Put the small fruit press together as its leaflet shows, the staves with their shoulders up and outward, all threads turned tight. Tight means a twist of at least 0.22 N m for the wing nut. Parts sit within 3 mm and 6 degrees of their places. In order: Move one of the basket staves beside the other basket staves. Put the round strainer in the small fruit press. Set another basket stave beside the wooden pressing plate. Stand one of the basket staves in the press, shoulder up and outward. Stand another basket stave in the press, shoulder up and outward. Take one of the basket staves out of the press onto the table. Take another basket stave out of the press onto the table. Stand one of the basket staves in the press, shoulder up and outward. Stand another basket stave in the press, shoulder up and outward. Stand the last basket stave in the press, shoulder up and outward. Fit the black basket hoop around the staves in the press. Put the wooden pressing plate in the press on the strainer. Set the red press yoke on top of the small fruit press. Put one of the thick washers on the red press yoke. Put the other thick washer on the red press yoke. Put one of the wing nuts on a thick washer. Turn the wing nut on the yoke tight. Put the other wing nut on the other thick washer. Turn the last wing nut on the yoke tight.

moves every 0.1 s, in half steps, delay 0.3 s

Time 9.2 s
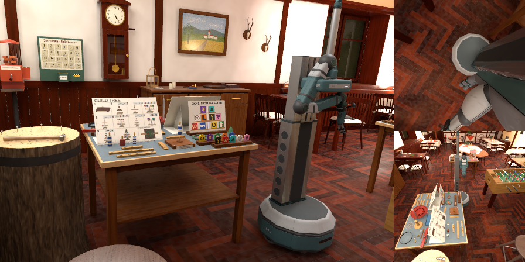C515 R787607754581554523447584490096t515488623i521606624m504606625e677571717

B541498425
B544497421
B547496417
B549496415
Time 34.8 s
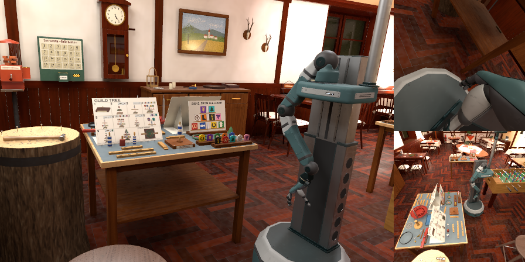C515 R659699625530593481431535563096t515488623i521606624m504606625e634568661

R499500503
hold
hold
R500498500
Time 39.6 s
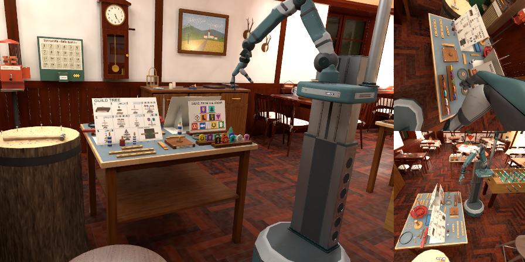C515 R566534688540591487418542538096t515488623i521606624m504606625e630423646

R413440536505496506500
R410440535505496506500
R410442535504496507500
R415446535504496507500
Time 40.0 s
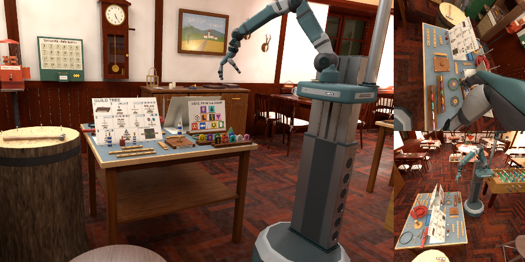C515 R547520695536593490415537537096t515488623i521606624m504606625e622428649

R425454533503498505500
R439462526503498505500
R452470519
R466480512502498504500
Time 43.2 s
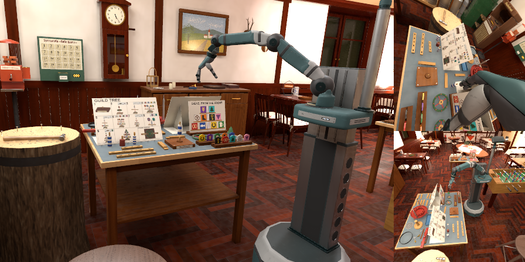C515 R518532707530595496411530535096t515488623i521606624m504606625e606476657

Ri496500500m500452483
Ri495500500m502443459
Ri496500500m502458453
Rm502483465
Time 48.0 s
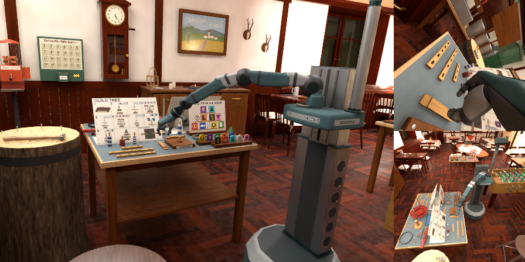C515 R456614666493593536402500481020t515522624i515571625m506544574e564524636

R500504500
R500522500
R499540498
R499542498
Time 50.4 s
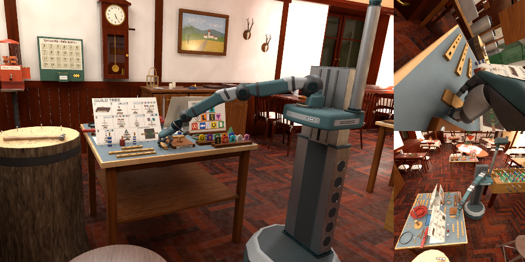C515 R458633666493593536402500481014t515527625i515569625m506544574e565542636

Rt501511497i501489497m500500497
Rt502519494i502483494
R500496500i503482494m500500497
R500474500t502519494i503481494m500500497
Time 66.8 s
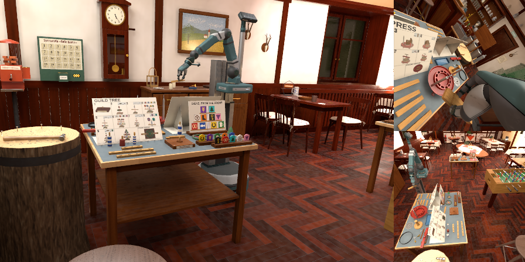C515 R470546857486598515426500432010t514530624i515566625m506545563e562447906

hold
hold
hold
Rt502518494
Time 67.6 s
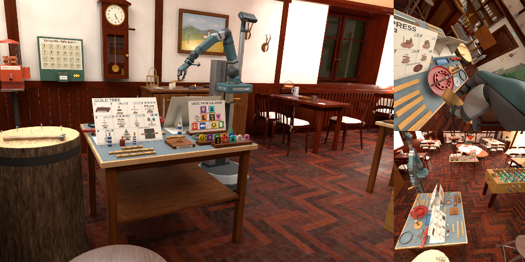C515 R470546857486598515426500432010t515530624i515566625m506545563e562447906

hold
B500500496
B500500483
B500500464
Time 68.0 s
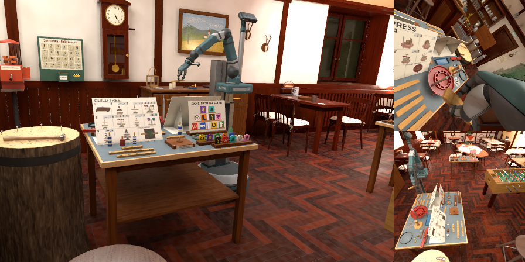C515 R470546857486598515426500432010t515530624i515566625m506545563e562447906

R498500501 B500500449
R500500500 B498500436
B497500439
B499500457
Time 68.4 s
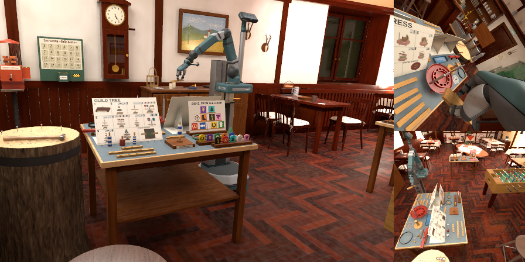C515 R466546863487598516423500437010t515530624i515566625m506545563e561447907

B501500476
B498500493
R499500498 B486500501
B469499503
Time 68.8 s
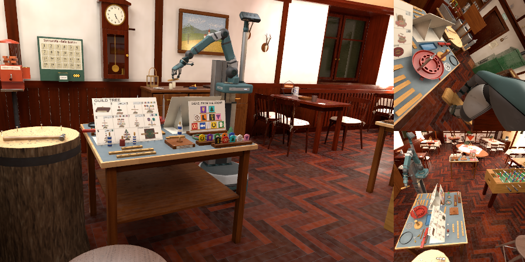C515 R456546883490598518413500450010t515530624i515566625m506545563e557447910

B456499503
B448500502
B448500501
B455500502
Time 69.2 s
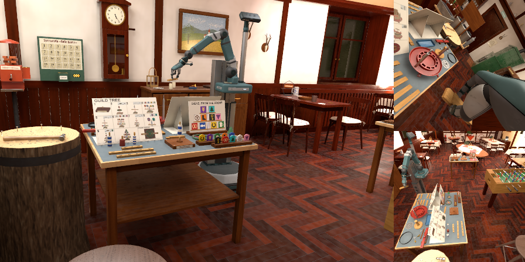C515 R454546890489598518414500450010t515530624i515566625m506545563e554447921

B467500502
B482500501
B494500503
B497500510
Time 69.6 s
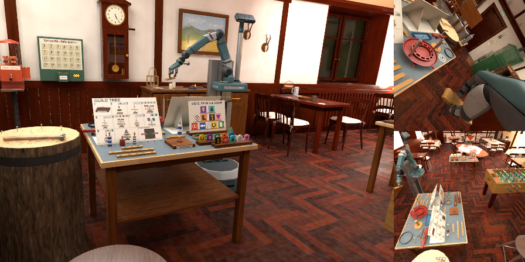C515 R447546910490598517414500449010t515530624i515566625m506545563e547447939

B493499521
R500498504 B488499531
B485499538
R502500499 B482499546
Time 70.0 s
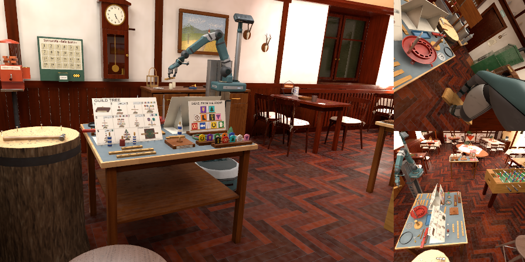C515 R447546910489598518415500448010t515530624i515566625m506545563e547447941

B478499554
R500500500 B475498561
B473498567
B472498570
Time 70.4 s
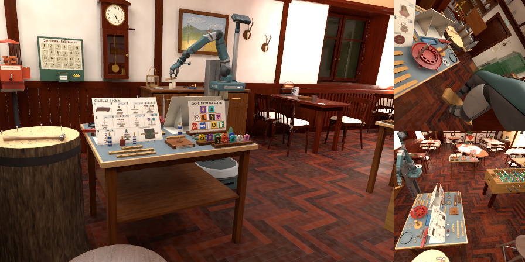C515 R452546902487598516422500437010t515530624i515566625m506545563e547447946

B470498574
B469497578
B468497580
B468497580
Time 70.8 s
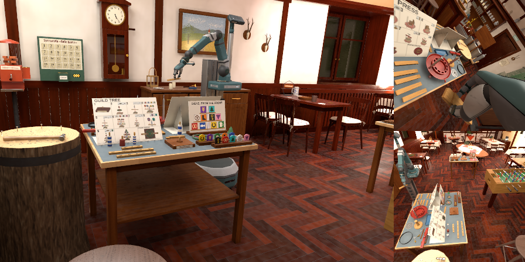C515 R462546890484598513437500423010t515530624i515566625m506545563e546447953

R501500497 B468497579
B469497578
B470497575
R500500500 B471497571
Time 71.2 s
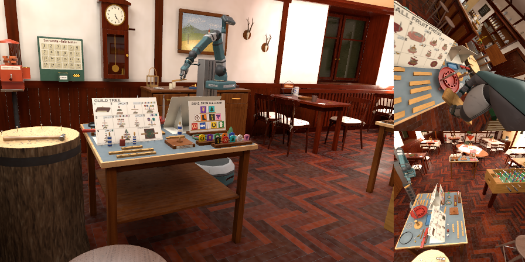C515 R476546879481598508457500410010t515530624i515566625m506545563e543447960

B473498565
B476498559
B479498553
R502500499 B482498547
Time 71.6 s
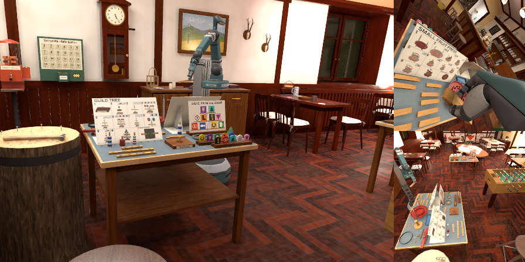C515 R492546872480598504479500402010t515530624i515566625m506545563e538447966

B485499538
R500500500 B489499530
B492499522
R500500500 B496499513
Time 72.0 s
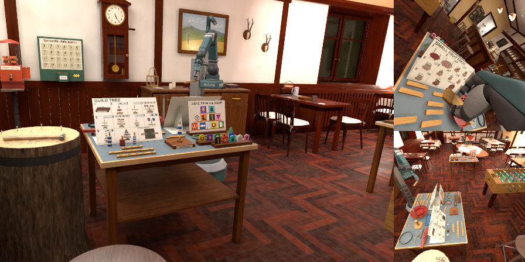C515 R502546870480598501494500400010t515530624i515566625m506545563e534447969

hold
hold
hold
R502532499499496503500 B500500500
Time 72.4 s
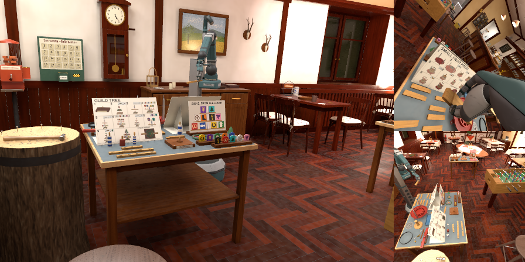C515 R506546869480598500499500400010t515530624i515566625m506545563e533447970

R505566497500494504500
R508590494500492504500
R509598496500492504500
R510600497499490507500
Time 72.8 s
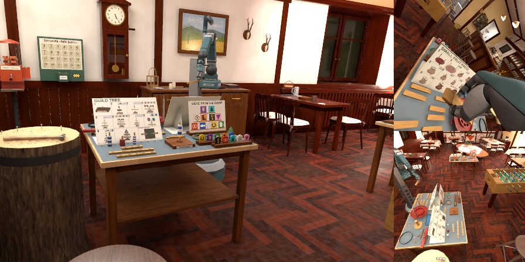C515 R506551869478598499501500400010t515530624i515566625m506545563e533449966

R509600496499490507500
R509602496499490507500
R509602496498490505500
R512602496498490505500
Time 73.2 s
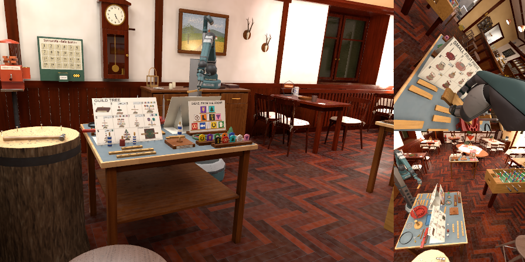C515 R508572868474597498508500400010t515530624i515566625m506545563e530455952

R512600496498490505500
R509600496499490507500
R509600496499490507500
R510600497498490505500
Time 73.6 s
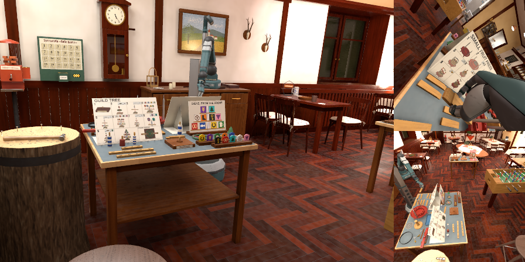C515 R510594867470595496515500401010t515530624i515566625m506545563e527467937

R510596497498492505500
R509580496498494505500
R507562496497494504500
R504546500
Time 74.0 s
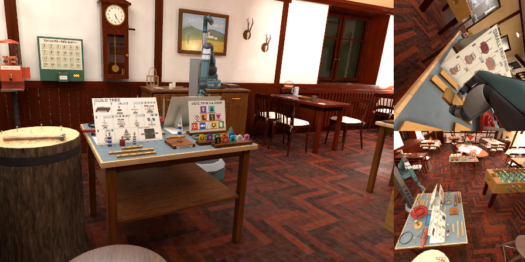C515 R511616866466594493522500402010t515530624i515566625m506545563e525484924

R503536501
R500532500
R500528500
R500516500
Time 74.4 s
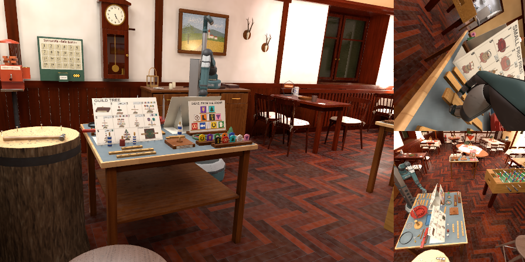C515 R512629866464593491525500403010t515530624i515566625m506545563e525494919

hold
hold
Rt500513496i502485496
Rt500505499i501495499
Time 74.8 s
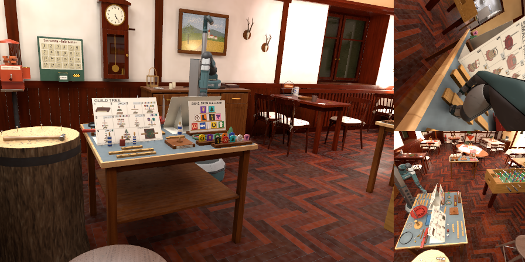C515 R512633865464593491525500403010t515530624i515566625m506545563e525497918

Rt500499500i500501500
Rt500497500i500503500
Rt500495500i500504500
hold
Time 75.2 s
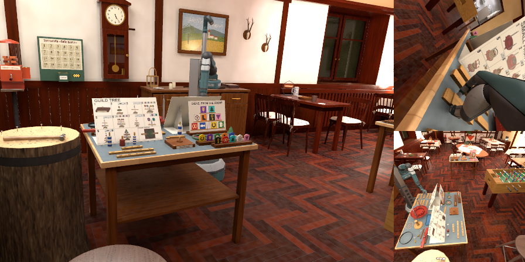C515 R512633865464593491525500403011t515530624i515567625m506545563e525497918

Rt500496500m500500502
Rt500497500m500499506
hold
Rm500500506
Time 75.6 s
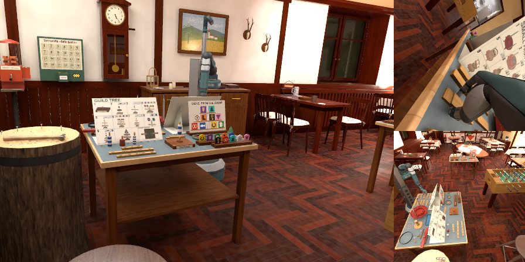C515 R512633865464593491525500403018t515525624i515571625m506545563e525497918

Rm500500506
hold
Rm500500502
R500496500m500500502
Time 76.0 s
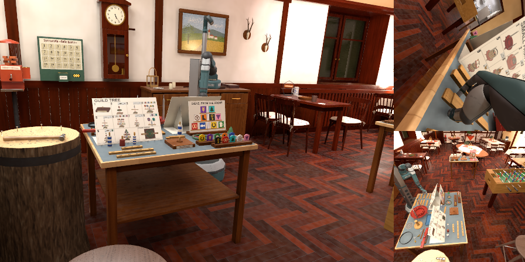C515 R512633865464593491525500403020t515523624i515571625m506544570e525497918

R500478500
R501456502502500499500
R502434504503504496500
R504422507505508493500t501501500i500499500
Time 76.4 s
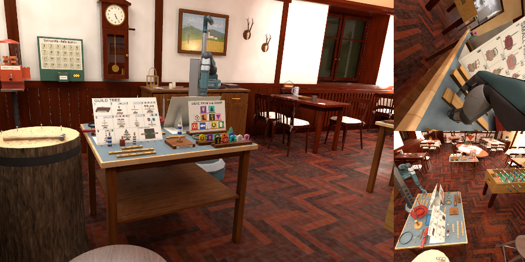C515 R512632865464593491525500403020t515523624i515571625m507544573e525496919

R505412511509512487500t501500500
R507408514512518483500
R506406517514520482500t500505499i500496499m500500499
R506404517515522481500t499500500i499500500m499500500
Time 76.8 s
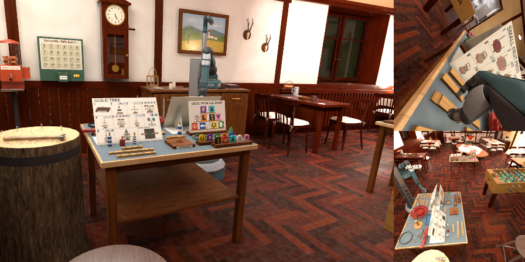C515 R513618867468595495521502402019t515523624i515571625m507544574e526481926

R506404517515524481500t500505499i500495499m500500499
R508404516515524481500t500498501i500502501m500500501
R508404516514522484500t501505499i501496499m500500499
R506406517514522484500t500498501i500502501m500500501
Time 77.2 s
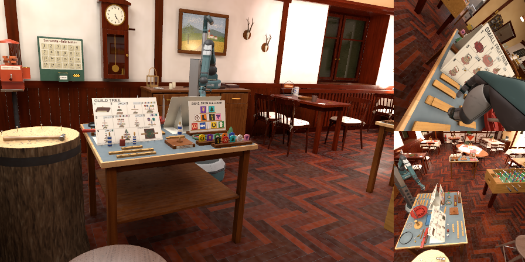C515 R515598871481598508507509401016t515525624i515569625m506544574e529465940

R506404517514524484500t500504499i500495499m500500499
R506408517515524486500t499498501i499502501m500500501
R505420515514520488500t500504499i500496499m500500499
R505438511511516490500t500499500i500501500m500500501
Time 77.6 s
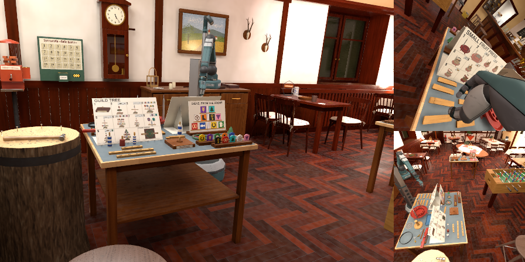C515 R517577875495598520491519402014t515526624i516568625m506543574e532454954

R502466504506510495500t500499500
R500488500
R499498498502500499500
hold
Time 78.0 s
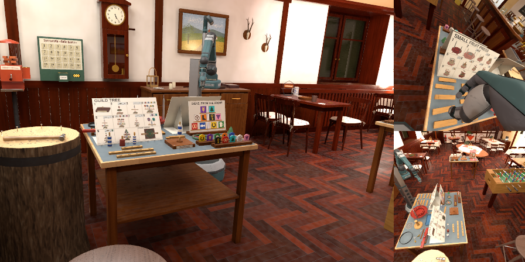C515 R519562878506596528480528406012t515528624i516567625m506543574e533451961

hold
B496500506
B489500517
R498500501 B482500530
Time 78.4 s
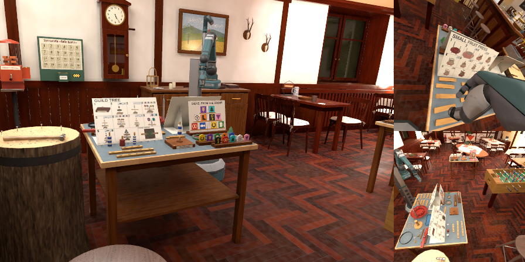C515 R519561878506596529479529407014t515526624i516568625m506543574e533451961

R498500501 B475499540
B469499551
R501500502 B463498559
B459498567
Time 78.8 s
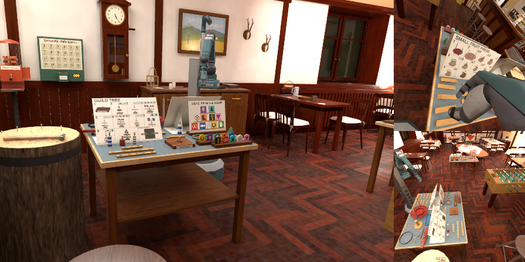C515 R521561879504596529486529406014t515526624i516568625m506543574e529451963

B456497572
B454497576
B453497577
B454497576
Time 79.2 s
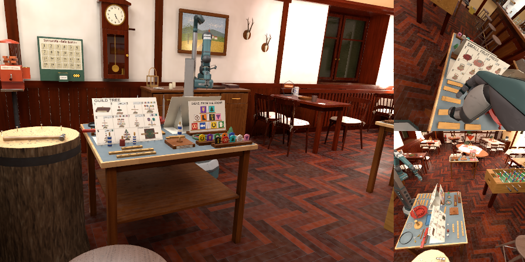C515 R527561883499596529503529404014t515526624i516568625m506543574e519451966

B456497574
B458497569
R502500499 B463498561
B468498552
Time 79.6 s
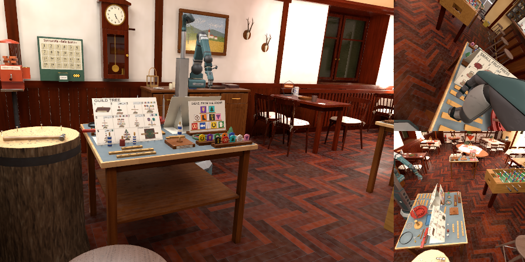C515 R534561888492596528525529408014t515526624i516568625m506543574e507451967

B474498543
B481499531
R500500500 B488499518
hold
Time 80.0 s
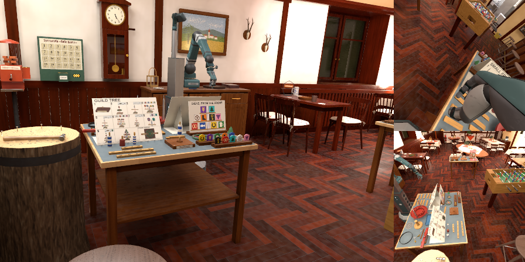C515 R538561893487596527541529414014t515526624i516568625m506543574e498451967

R500500500 B495499502
B488499501
B479499500
B471500497
